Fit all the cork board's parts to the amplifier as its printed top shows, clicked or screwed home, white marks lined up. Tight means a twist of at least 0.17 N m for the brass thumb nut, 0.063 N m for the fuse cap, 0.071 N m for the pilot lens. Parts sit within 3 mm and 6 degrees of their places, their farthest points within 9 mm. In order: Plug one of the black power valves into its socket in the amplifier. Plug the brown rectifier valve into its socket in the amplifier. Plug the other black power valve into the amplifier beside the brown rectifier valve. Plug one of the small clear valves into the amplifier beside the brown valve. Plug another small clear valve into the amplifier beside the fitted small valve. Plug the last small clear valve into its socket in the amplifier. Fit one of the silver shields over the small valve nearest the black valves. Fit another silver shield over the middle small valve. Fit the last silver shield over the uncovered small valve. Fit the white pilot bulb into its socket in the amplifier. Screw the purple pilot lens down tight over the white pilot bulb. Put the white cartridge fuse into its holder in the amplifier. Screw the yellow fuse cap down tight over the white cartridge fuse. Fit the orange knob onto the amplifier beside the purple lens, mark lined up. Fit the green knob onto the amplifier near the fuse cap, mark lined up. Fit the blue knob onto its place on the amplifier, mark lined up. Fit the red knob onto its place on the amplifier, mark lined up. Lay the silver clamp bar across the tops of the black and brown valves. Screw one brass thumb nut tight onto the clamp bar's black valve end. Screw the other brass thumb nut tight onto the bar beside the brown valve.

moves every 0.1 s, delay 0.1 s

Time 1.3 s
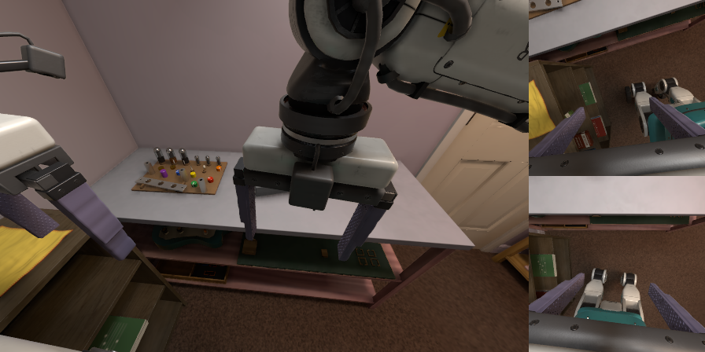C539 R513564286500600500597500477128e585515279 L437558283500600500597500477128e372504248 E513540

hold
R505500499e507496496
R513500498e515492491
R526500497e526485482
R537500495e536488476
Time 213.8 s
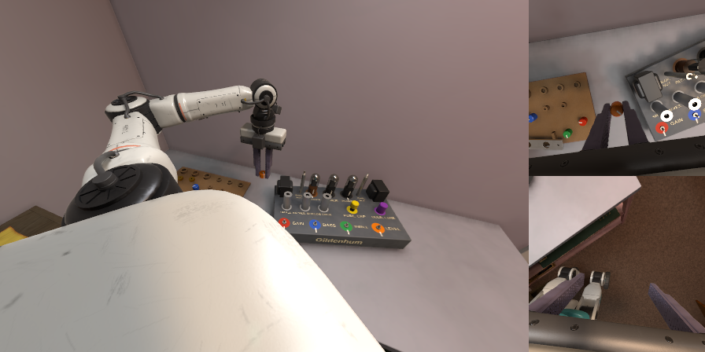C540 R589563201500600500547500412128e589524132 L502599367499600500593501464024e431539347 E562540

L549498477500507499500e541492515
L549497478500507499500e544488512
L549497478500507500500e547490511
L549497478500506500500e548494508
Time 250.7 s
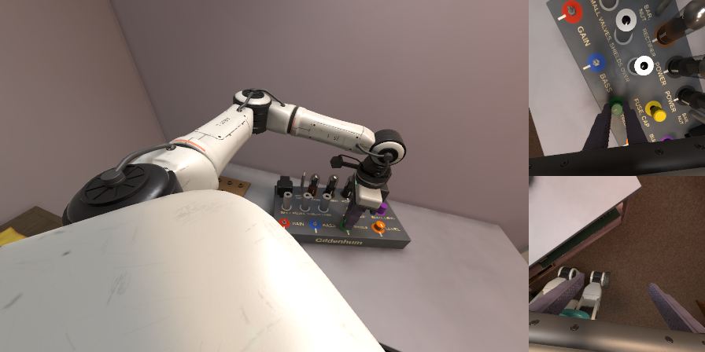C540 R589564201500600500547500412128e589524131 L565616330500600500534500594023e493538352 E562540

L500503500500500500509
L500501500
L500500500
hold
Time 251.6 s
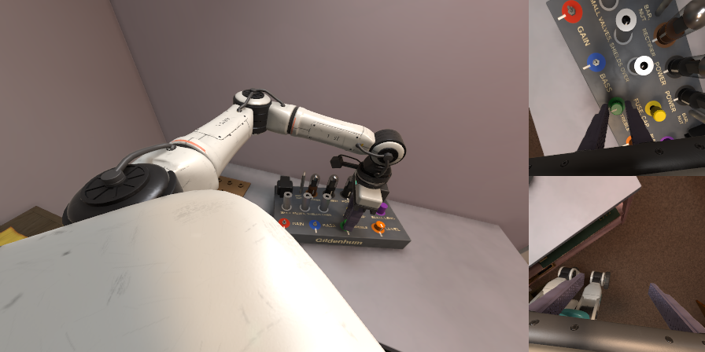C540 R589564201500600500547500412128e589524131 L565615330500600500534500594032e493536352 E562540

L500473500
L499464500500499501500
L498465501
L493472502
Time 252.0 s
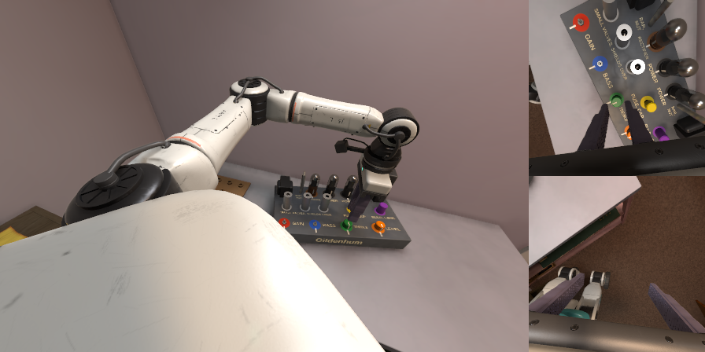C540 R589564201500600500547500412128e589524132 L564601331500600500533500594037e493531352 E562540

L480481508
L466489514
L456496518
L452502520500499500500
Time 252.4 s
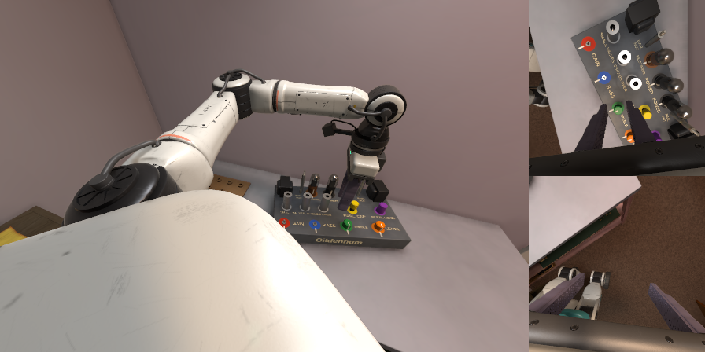C540 R589564201500600500547500412128e589524131 L554595335500600500533500594037e484529355 E562540

L450505520
L450506520
L450506520
L450505520
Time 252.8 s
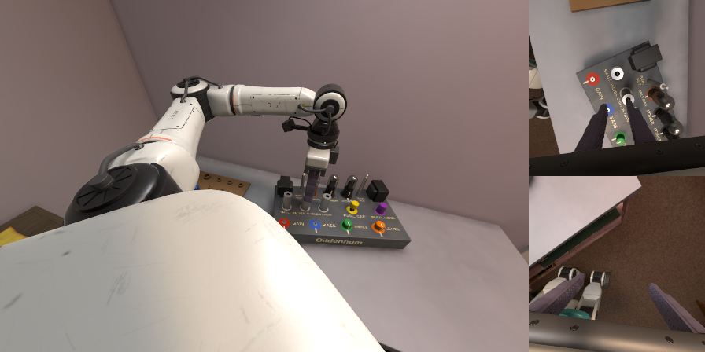C540 R589564201500600500547500412128e589524131 L529597345501600500532500595037e454534355 E562540

L450505520500499501500
L450506520
L450506520
L451505520500499500500
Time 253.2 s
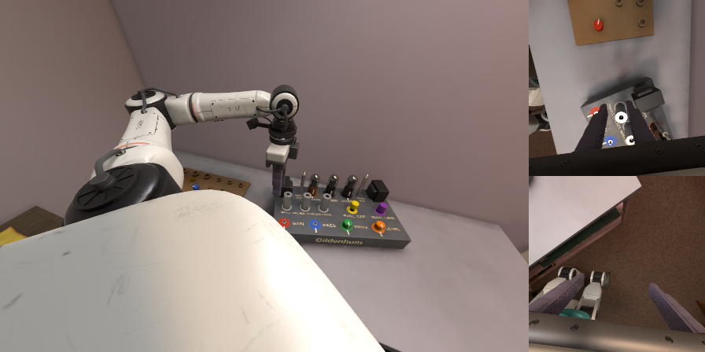C540 R589564201500600500547500412128e589524131 L506600353501600500531500595037e432539348 E562540

L451505520e460513473
L450505520500499501500
L451505520
L450506520
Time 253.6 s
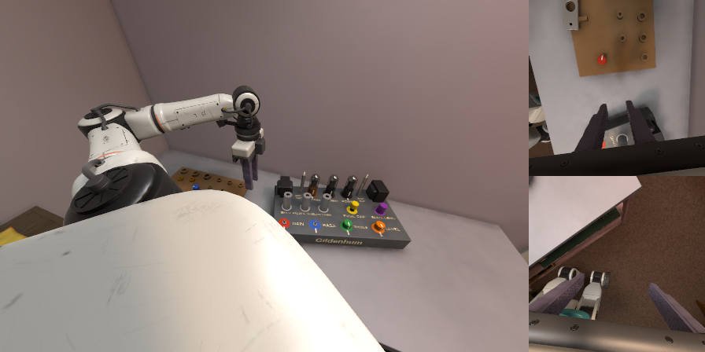C540 R589564201500600500547500412128e589524131 L487602361501600500530500595037e418543338 E562540

L450505520
L450505520500499501500e480507475
L450505520e483506477
L451506520e485503479
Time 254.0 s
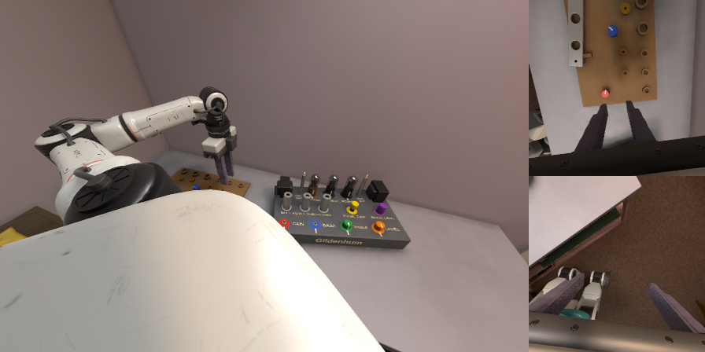C540 R589564201500600500547500412128e589524131 L462605371501600499529500596037e405547323 E562540

L451505520e488504481
L451505520501499501500
L451508520
L453510519
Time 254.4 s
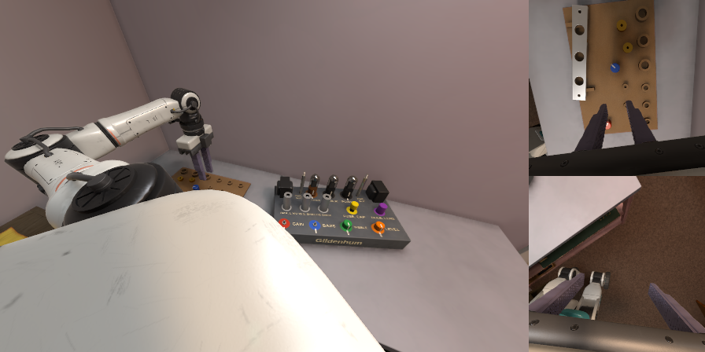C540 R589564201500600500547500412128e589524131 L440608380500600500528500596037e401547317 E562540

L462514516e497503494
L473520511e499506497
L486527506e500505499
L496530502500499500500e501506500
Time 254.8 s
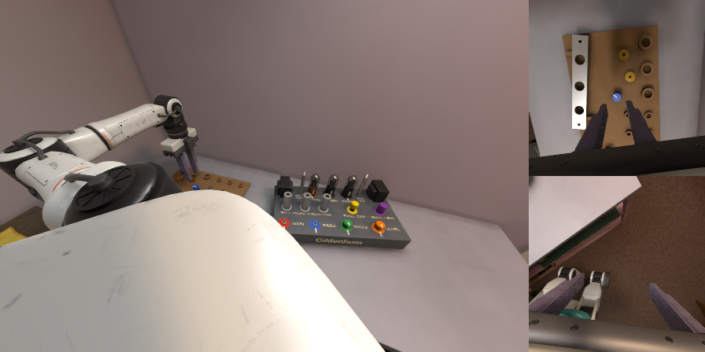C540 R589564201500600500547500412128e589524131 L428616384500600500528500596037e400549315 E562540

L500526501e501506500
L500518501e501503501
L500509500e500502499
hold
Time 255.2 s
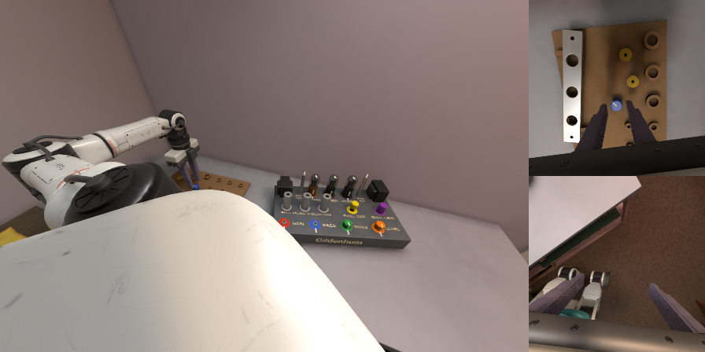C540 R589564201500600500547500412128e589524131 L428624385500600499527501596037e401550315 E562540

hold
hold
L501508500
L501515499
L500515500
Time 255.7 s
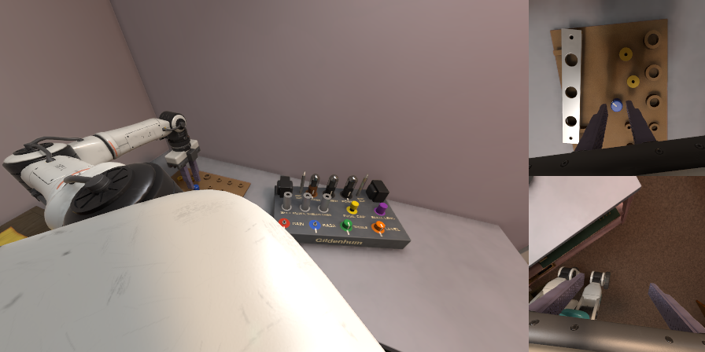C540 R589564201500600500547500412128e589524132 L428627385500600500527500596037e401551315 E562540

L500511500
L500506500
hold
hold
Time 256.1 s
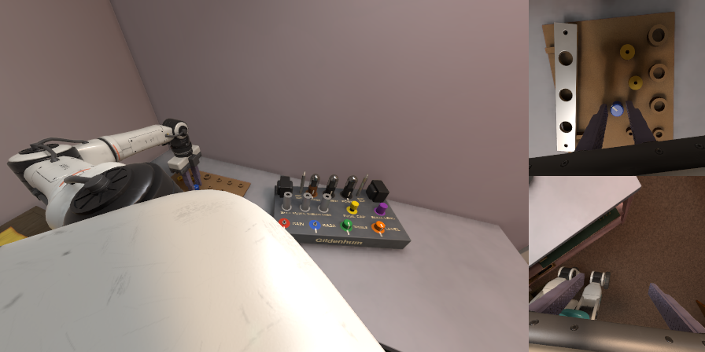C540 R589564201500600500547500412128e589524131 L428631385500600500527500596037e401551316 E562540

L500500500501500500463
hold
L500501500
hold
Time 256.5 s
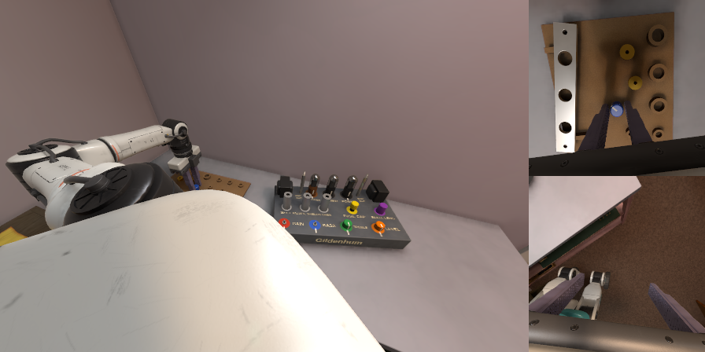C540 R589564201500600500547500412128e589524132 L428631385500600501527499596024e401551315 E562540

hold
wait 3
L500494500e500502500
L501486499499499500500e499500498
L504479498500497500500e499495500
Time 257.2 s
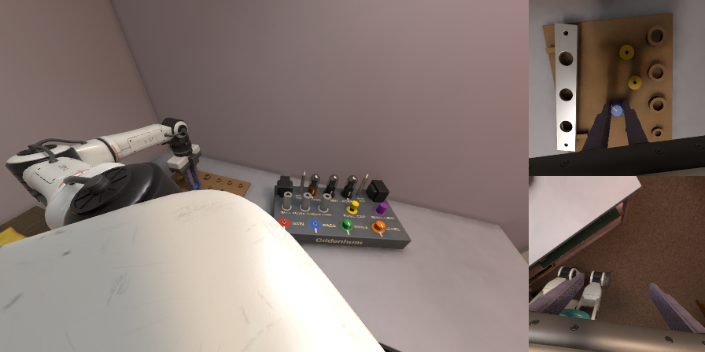C540 R589564201500600500547500412128e589524131 L428628384500600500527500596024e401551315 E562540

L509475495500495500500e498494498
L522475489500494500500e499497499
L535478483499493500500e501497503
L543483480499491500500e503499506
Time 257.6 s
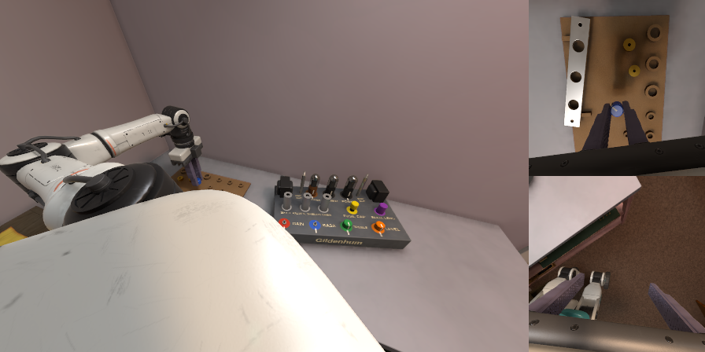C540 R589564201500600500547500412128e589524132 L437617380500600501518499598024e400550315 E562540

L546486478499490500500e504499508
L547488478500489500500e507500512
L547488478500488499500e509499515
L547488478499488499500e511499518
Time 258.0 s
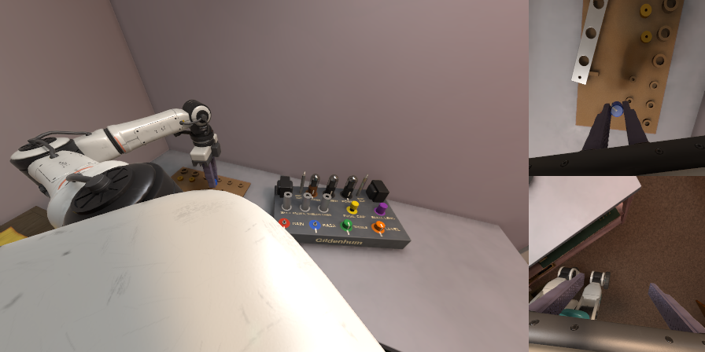C540 R589564201500600500547500412128e589524132 L458612370499600501501499600024e403549320 E562540

L547489478499488499500e515497522
L547489478499488499500e517495524
L546488478500487500500e521493527
L547488478500486500500e525493529
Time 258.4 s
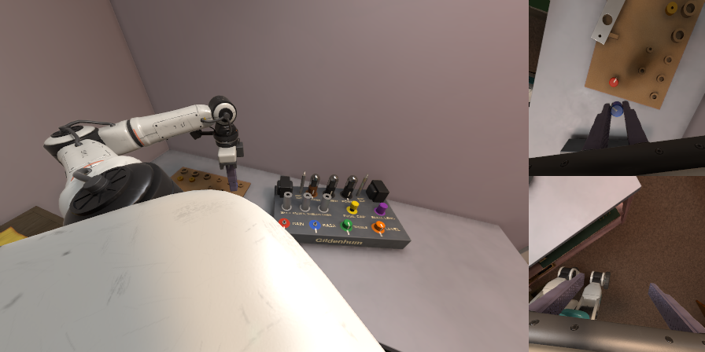C540 R589564201500600500547500412128e589524131 L479606361499600501483499599024e411547331 E562540

L547488478500487499500
L547488478499487499500
L547488478499487499500
L546488478500487499500
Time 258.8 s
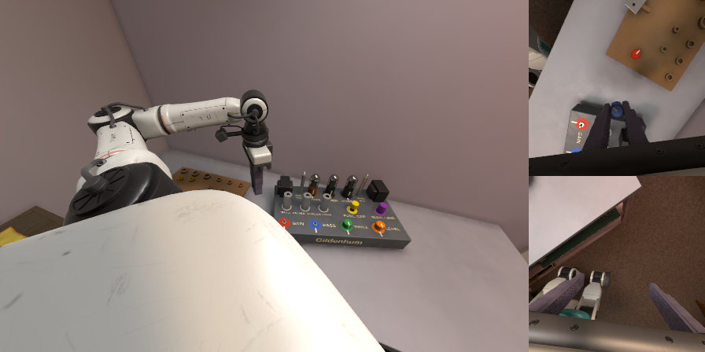C540 R589564201500600500547500412128e589524132 L497602352499600500466499594024e421543341 E562540

L546488478500487499500
L547488478499487499500
L547489479499487500500
L547489478500488500500e552480513
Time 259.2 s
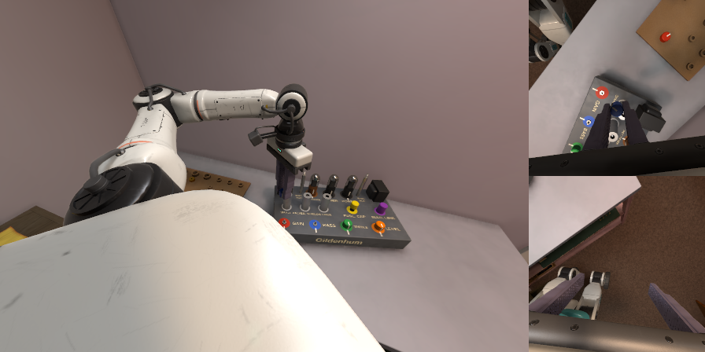C540 R589564201500600500547500412128e589524132 L520596341499600500446500584024e447535354 E562540

L546490478500489499500
L541495481500491499500
L533504484500493499500
L521515491500494499500
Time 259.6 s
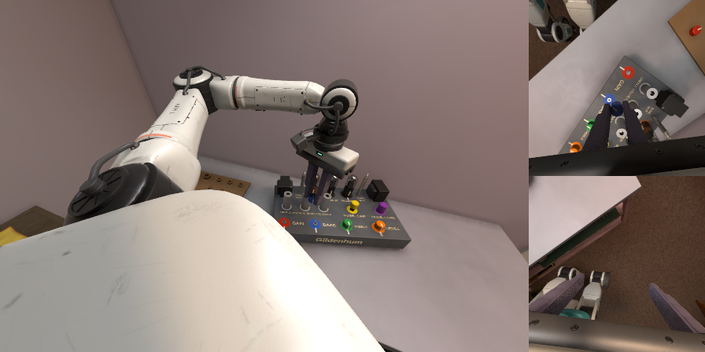C540 R589563201500600500547500412128e589523132 L536593334499600500436499577024e463528356 E562540

L509524496500495499500
L502533499500495499500
L500536500500495499500
L500529501500496500500
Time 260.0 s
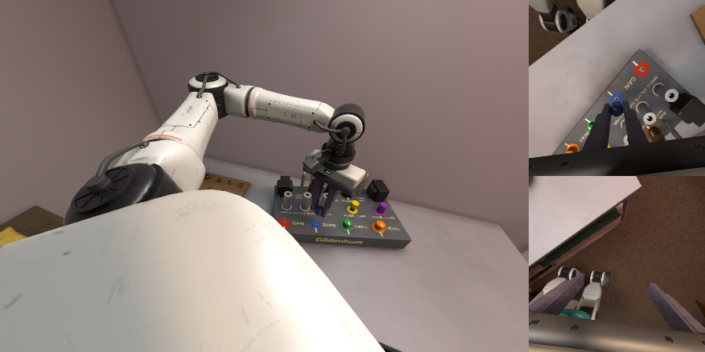C540 R589563201500600500547500412128e589523132 L540605332500600500430500571024e470530356 E562540

L500519500500497500500
L500509500
hold
hold
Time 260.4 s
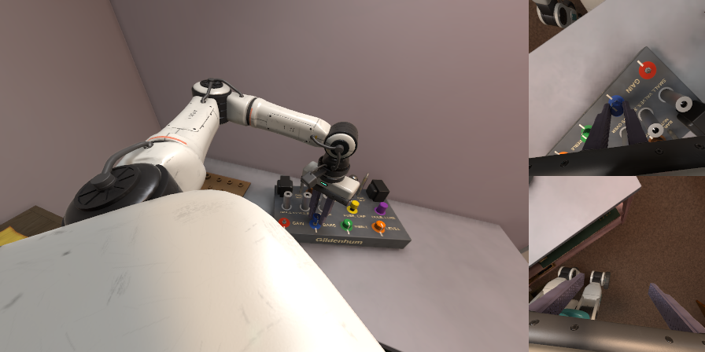C540 R589563201500600500547500412128e589523132 L541612332500600500427500568024e471533357 E562540

hold
L500502499
L500504499
L500506500
L500507500
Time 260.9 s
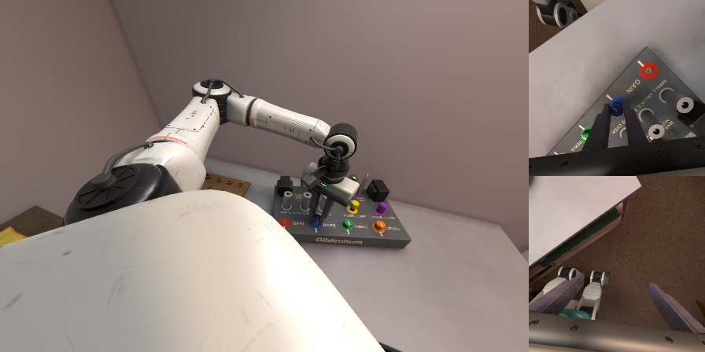C540 R589563201500600500547500412128e589524132 L541613332500600500427500569024e471534357 E562540

L500508500
L500508500
L500505500
hold
